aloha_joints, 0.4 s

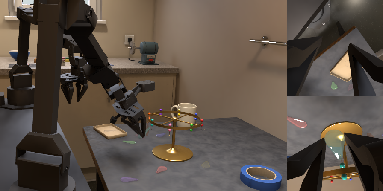R joints 51 9 117 -39 39 74, 384 -194 95, 52 2 -85, -9 100 -3, 27. L joints 63 13 98 0 73 3, 237 125 129, -3 7 -100, 87 49 1, 38. Camera 11 -1043 436, 39 89 -23, 92 -40 5
[1.100, 0.220, 1.719, -0.004, 1.281, 0.046, 0.58, 0.896, 0.161, 2.046, -0.687, 0.675, 1.291, 0.41]

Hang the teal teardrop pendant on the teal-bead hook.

[1.100, 0.220, 1.719, -0.004, 1.281, 0.046, 0.58, 0.895, 0.178, 2.036, -0.691, 0.678, 1.297, 0.40]
